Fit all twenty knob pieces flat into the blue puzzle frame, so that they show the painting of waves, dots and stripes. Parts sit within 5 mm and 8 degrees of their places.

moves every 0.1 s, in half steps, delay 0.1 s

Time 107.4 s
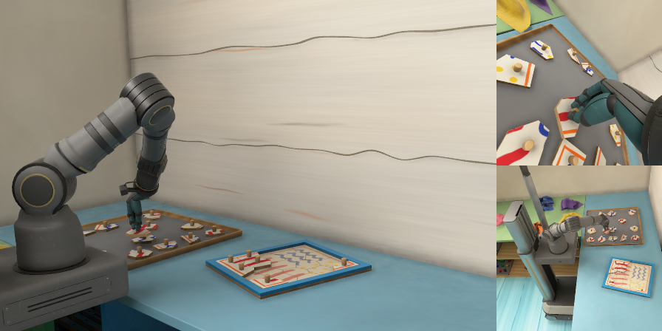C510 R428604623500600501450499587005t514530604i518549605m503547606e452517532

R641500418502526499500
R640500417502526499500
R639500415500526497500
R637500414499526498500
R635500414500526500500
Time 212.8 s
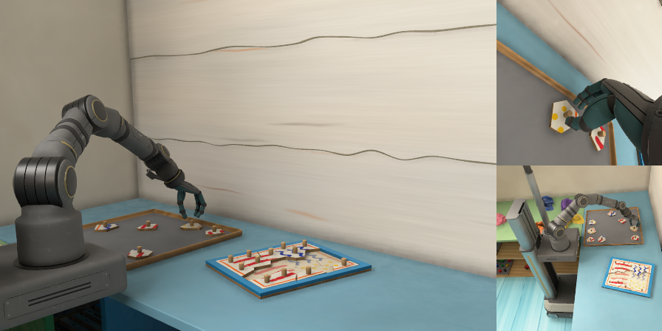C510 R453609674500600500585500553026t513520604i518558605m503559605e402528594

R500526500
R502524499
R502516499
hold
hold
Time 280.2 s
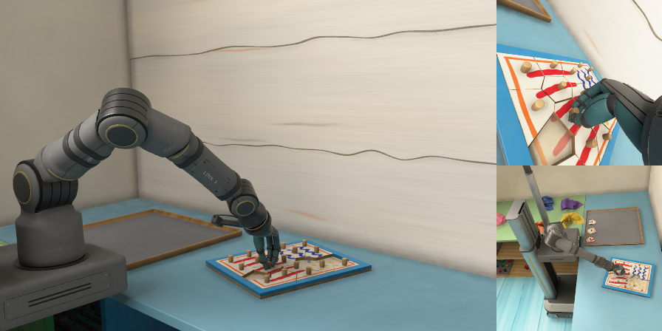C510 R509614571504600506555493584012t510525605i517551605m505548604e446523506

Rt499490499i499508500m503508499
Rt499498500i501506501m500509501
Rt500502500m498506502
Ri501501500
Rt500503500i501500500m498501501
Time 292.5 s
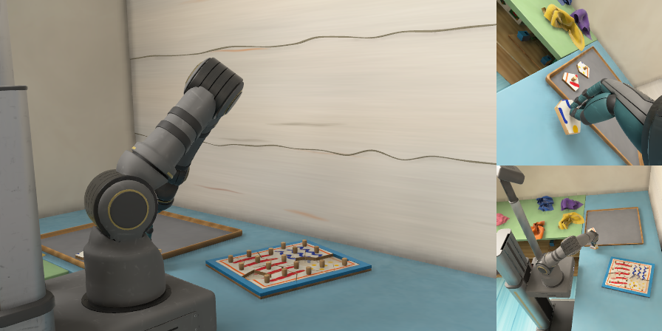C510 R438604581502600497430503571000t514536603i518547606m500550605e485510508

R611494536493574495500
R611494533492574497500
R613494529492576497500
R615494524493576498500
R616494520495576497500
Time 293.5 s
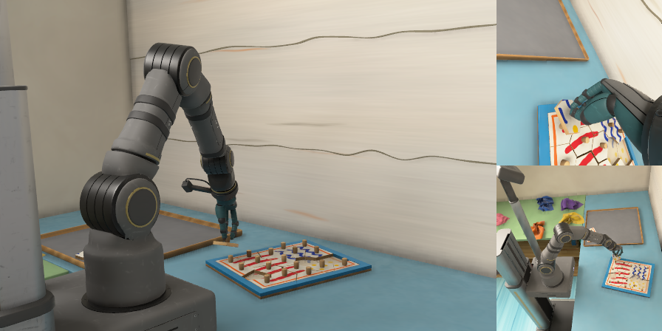C510 R488602591494599489537513592000t514536603i518547606m500550605e466502514

R616504489508576493500
R616504486509576489500
R615504482512574487500
R613506480511574485500
R608508480510570484500
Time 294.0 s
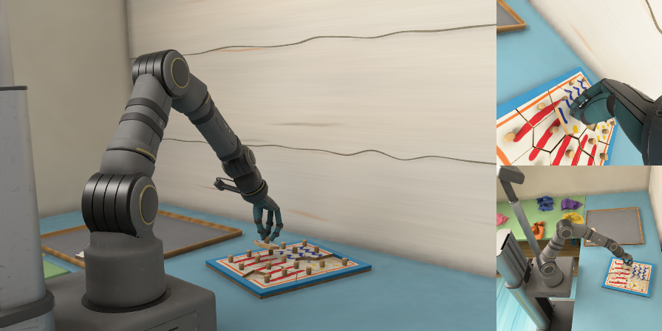C510 R513603588495600498581505559000t514536603i518547606m500550605e459507523

R598508481508564482500
R579512484505550485500
R560514487502538487500
R540514491501524492500
R522512494499514496500
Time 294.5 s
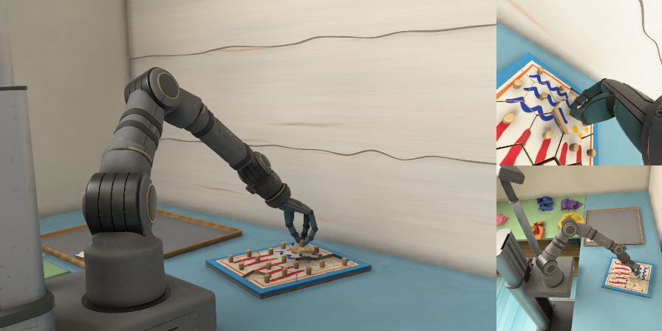C510 R531605585505600503597494523000t514536603i518547606m500550605e454516533

hold
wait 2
R502500499
hold
hold
R499500498500494494500
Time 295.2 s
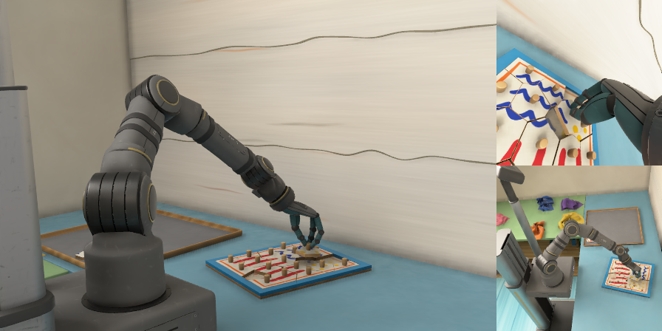C510 R533606584507600502598493519000t514536603i518547606m500550605e454517534

R496498498501486489500
R493498498501480486500
R493500498500480484500
R495506497500478484500
R496512498500480484500
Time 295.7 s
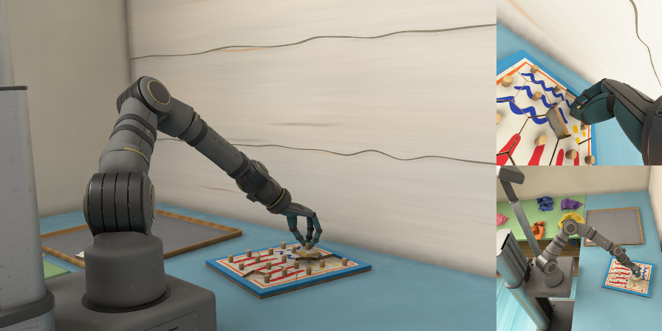C510 R531606584516599504594484531000t514536603i518547606m500550605e448519535

R497516500499484487500
R499520498
R500518500
R502516499
hold
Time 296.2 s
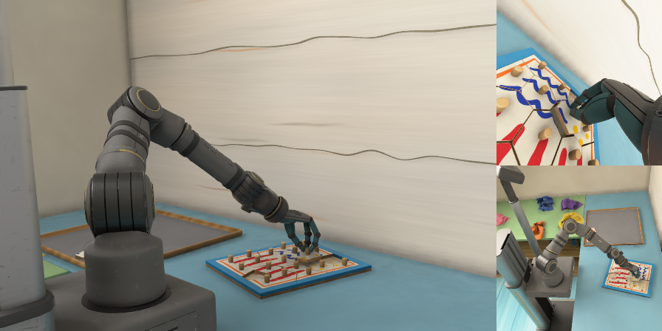C510 R531610584521598504590479537000t514536603i518547606m500550605e444523538

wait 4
R502500499
hold
hold
R502502499
R499504498502500499500
R500508500
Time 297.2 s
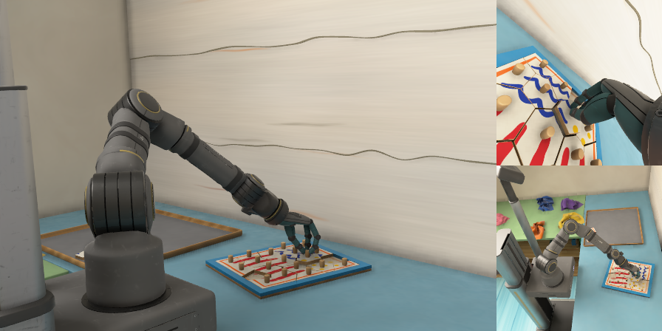C510 R531611584521598505590479537000t514536603i518547606m500550605e444524538

R502510499
R503510497
R502508496
hold
R500504497
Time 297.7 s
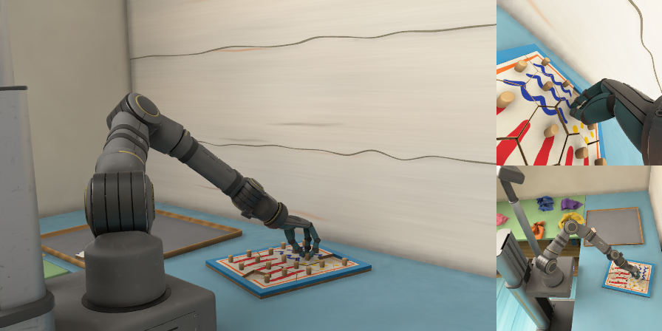C510 R531613584522597505590478537000t514536603i518547606m500550605e443526539

R502504499
R502506499
hold
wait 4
Rt496486501i500507500m500502500
Rt497487501m500503500
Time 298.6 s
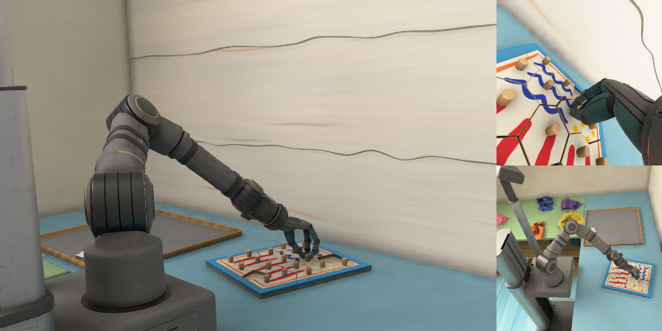C510 R531614584522597505590478537000t514536603i518547606m500550605e443527540

Rt498487500m499503500
Rt498491500i500504500m500502500
Rt499499500i499500500m501500500
Rt499502501i500499500m502499500
Rt501506501i500498500
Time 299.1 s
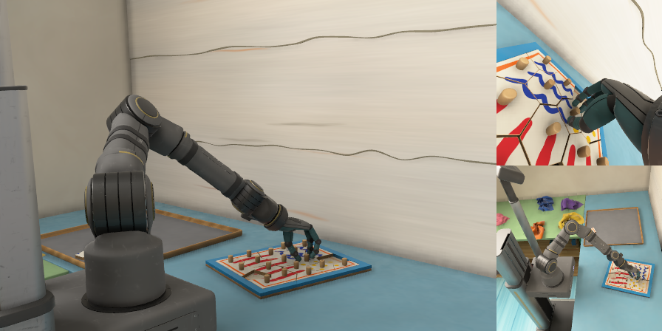C510 R531614584522597505590478537018t511522604i518554606m501553605e443527540

Rt503507501
Rt504508501i500499500
Rt501503500
Rt499498500
Rt497496499
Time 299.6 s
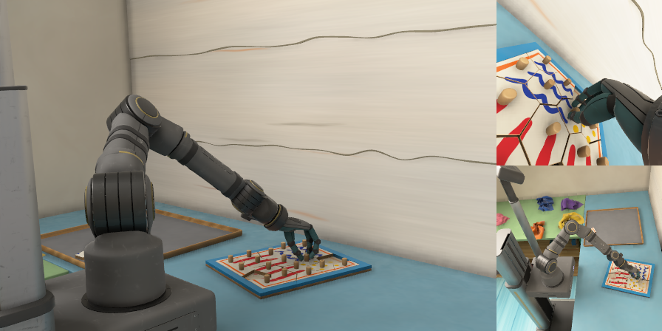C510 R531614584522598505590478537009t513530605i518552606m502552605e443527540

Rm501500500
hold
hold
R502494499
R502492499
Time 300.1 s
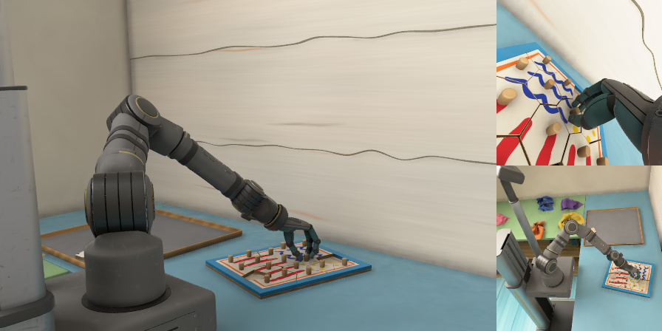C510 R531614584522597505590478537013t511526604i518552606m503552605e443527540

hold
hold
hold
Rt499493500i500507500m501507500
Rm501508500
Ri500507500
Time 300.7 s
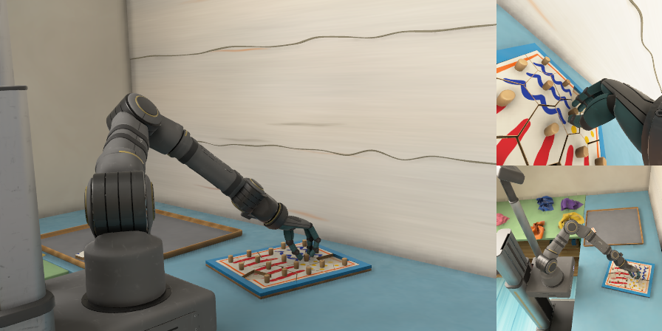C510 R531613584522597505590478537022t510522604i518556606m503557605e443526539

Rm500503500
hold
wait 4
R500484500t503500501i500499500m500499500
R500470500
R500460500498500501500
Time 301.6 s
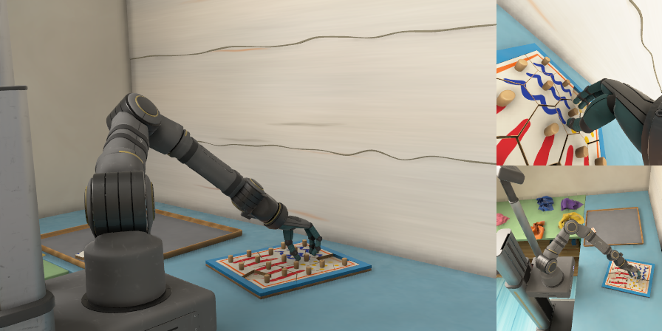C510 R531612584522597505590478537027t511519604i518559606m504559605e443525539

R494462500497496503500t501501500
R472470501497484508500
R443480502493470514500
R410488504489454521500
R386492507486440523500
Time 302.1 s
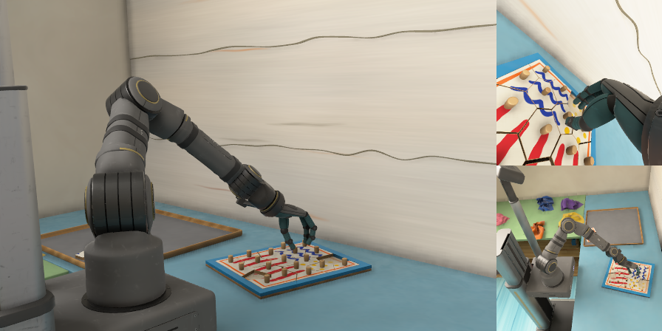C510 R527606584518598504588482544026t512520605i518559606m504559605e445517533

R369490508483430523500
R359488509482426521500
R358488511482424516500
R356488512486422512500
R355492510491422508500
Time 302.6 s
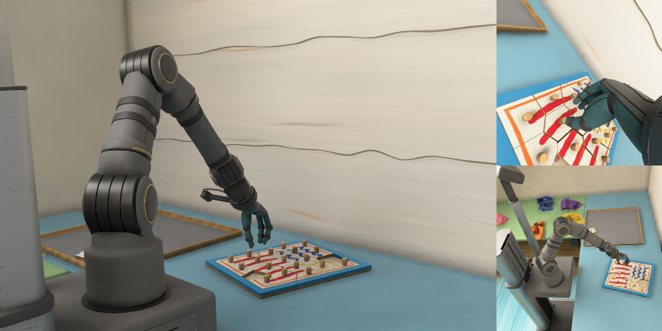C510 R496605586501600495554503584026t512520605i518559606m504559605e459501515

R353496509494424505500
R353498509495424504500
R352502507498424504500
R354504506501424504500
R354504506505424506500
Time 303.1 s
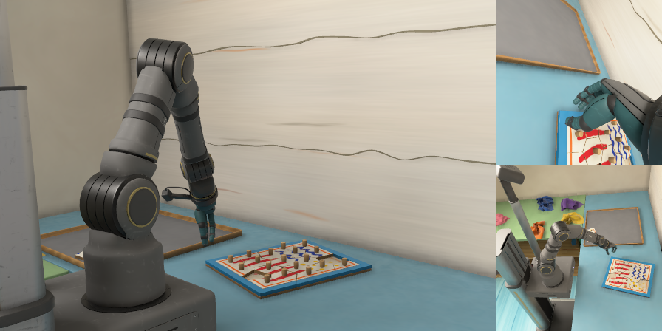C510 R469604589503600492506508599026t512520605i518559606m504559605e465500510

R354504506508424506500
R355504508508424506500
R355504508507424508500e560562544
R356504506504426507500e557576553
R366506505504430507500e547584560
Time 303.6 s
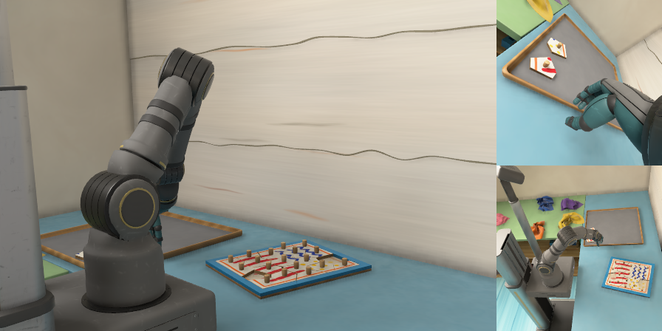C510 R438605591503600497452504588026t512520605i518559606m504559605e475507515

R379508505502436506500
R402514504502448506500
R426516504501460504500
R453514501500476503500
R476510500500486500500
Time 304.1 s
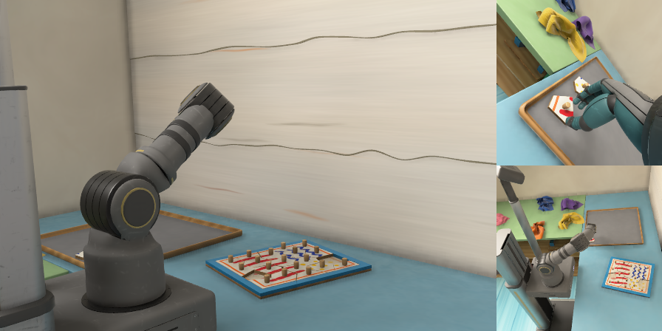C510 R412608593500600500418500557026t512520605i518559606m504559605e481525528

hold
R497502500
hold
hold
R502498499
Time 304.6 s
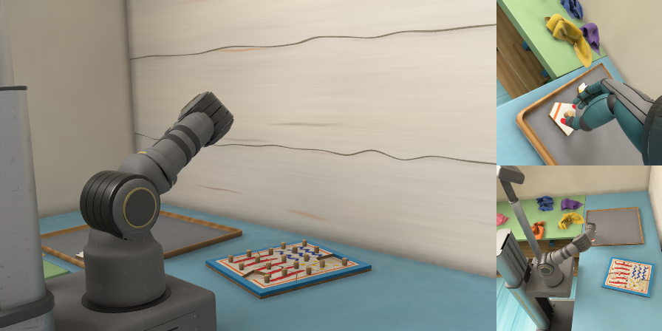C510 R410609593500600500416501554026t512520605i518559606m504559605e480526530

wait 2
R502508499
R502518499
R502524499
R502524499
R502516499
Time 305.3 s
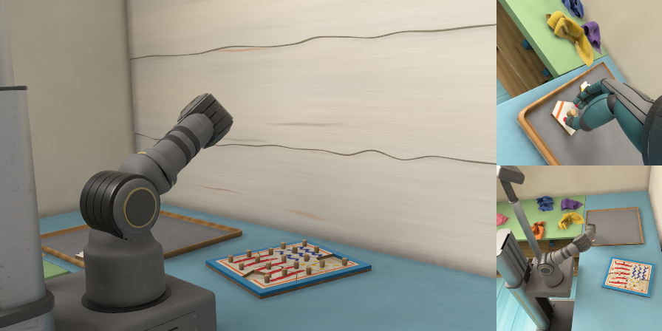C510 R410613593500600500416501554026t512520605i518559606m504559605e480528531

hold
hold
hold
Rt501507500i500495500m500494500
Rt501511500i500493501m500493501
Rm500492501
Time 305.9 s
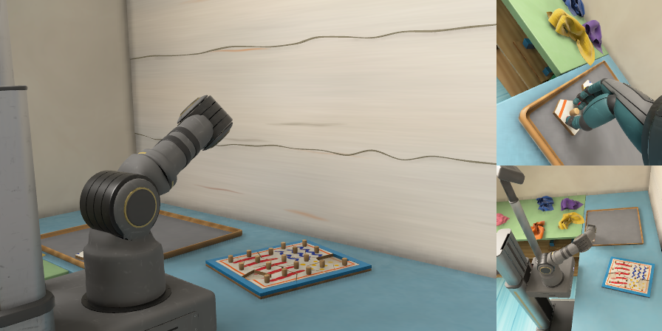C510 R410614593500600500416500554018t513525605i518555606m504555606e480528531

Ri500492500m500493500
Ri500494499
hold
Rt500502499m500496498
Rt500503498m500495497
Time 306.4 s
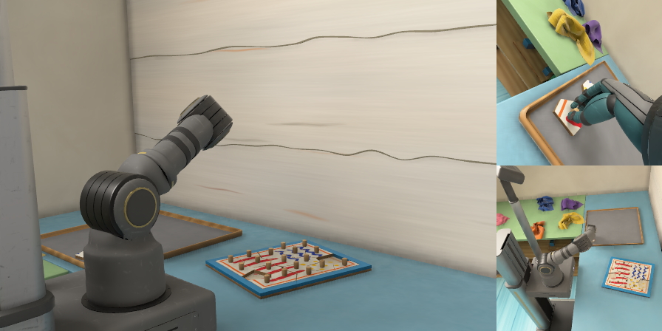C510 R410614593500600500416501554006t513530605i518548606m503549606e480528531

Rt500504498i499500499m500494496
Rt499505498i499501499m500494497
Ri499500499
Rt498506498
hold
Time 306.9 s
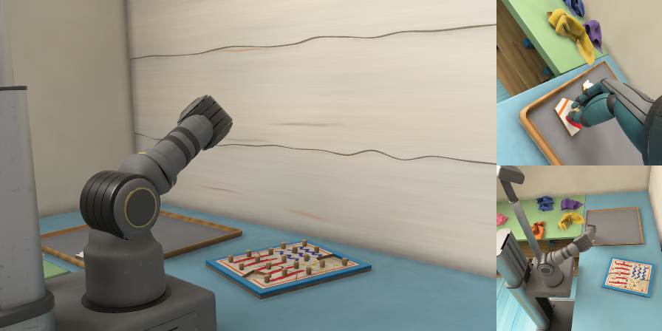C510 R410614593500600500416501554005t514530604i517548605m503547604e480528531

hold
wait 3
R502496499
R502488499
R502478499
R502466499
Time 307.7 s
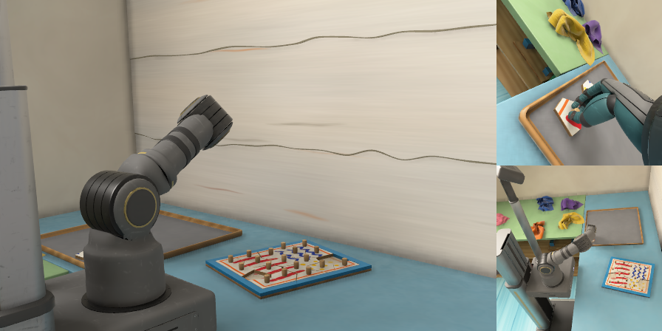C510 R410613593500600500416501554005t513530604i517548605m503547605e480527530

R502456499
R502456499
R502462499
R502476499
hold
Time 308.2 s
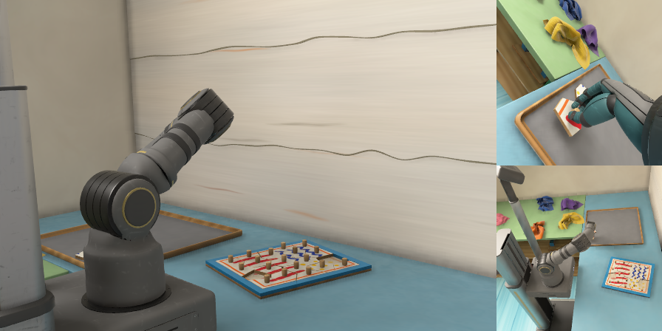C510 R410605593500600500416501554005t513530604i517548605m503547605e480524528

hold
hold
hold
R509498498
R522498491500504500500
R552498481500508500500
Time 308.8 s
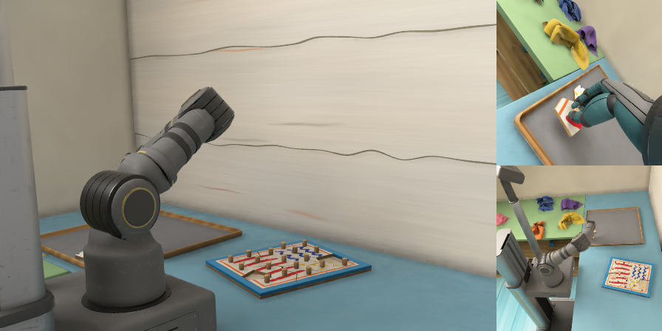C510 R411604593500600500416501554005t513530604i517548605m503547605e481524527

R584498471498514501500
R617500461498518501500
R638500454498522501500
R648500450498524501500
R652500449498524501500e569502391
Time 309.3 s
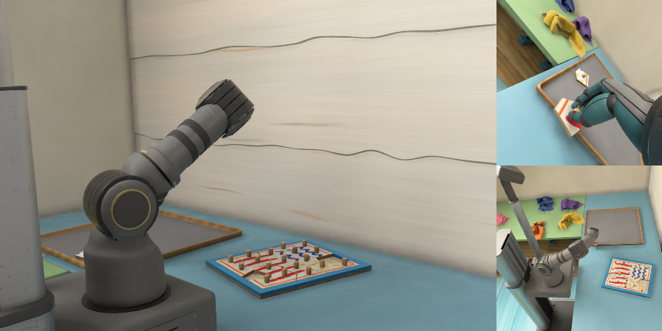C510 R434604584499600499424500565005t513530604i517548605m503547605e493520511

R652498449497524500500e563510386
R652498449497524500500
R652500449499524498500
R652500449500524500500
R651500447498524501500
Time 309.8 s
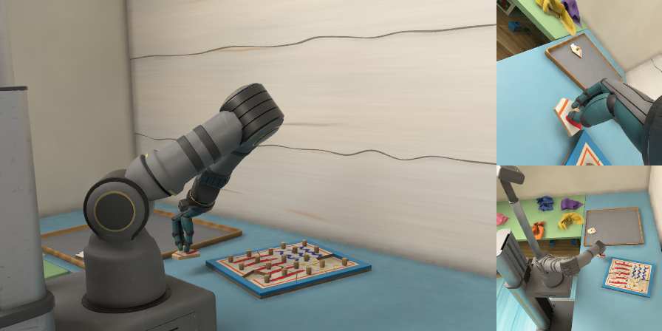C510 R466604573499600499436500577005t513530604i517548605m503547605e504523487

R649500449497524500500
R642500453497524500500
R629502456497522500500
R604508464498518501500
R580512473500512500500
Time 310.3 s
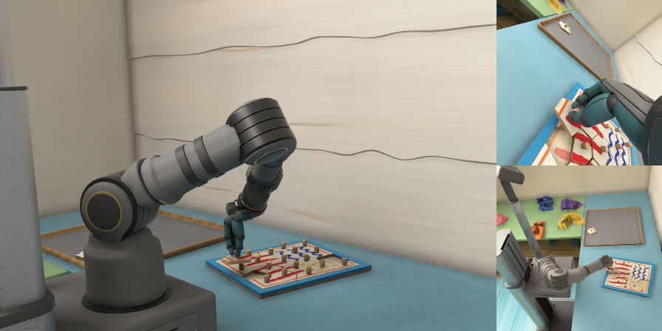C510 R495605563498600498450501587005t513530604i517548605m503547605e506528470

R552512484500508500500
R529510491
R513504497499502498500
hold
hold
